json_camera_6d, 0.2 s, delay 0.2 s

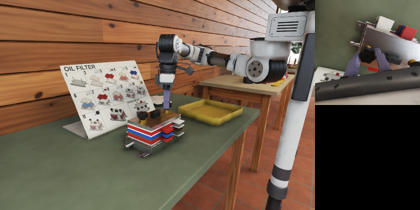R 36 -4 772, -1 96 29, -13 28 -95, 37. Base. Camera 346, 2 -96 -29
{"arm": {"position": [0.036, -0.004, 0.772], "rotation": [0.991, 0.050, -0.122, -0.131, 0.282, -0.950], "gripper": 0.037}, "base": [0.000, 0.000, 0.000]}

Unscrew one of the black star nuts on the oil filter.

{"arm": {"position": [0.036, -0.004, 0.772], "rotation": [0.822, -0.154, 0.548, 0.569, 0.244, -0.785], "gripper": 0.052}, "base": [0.000, 0.000, 0.000]}
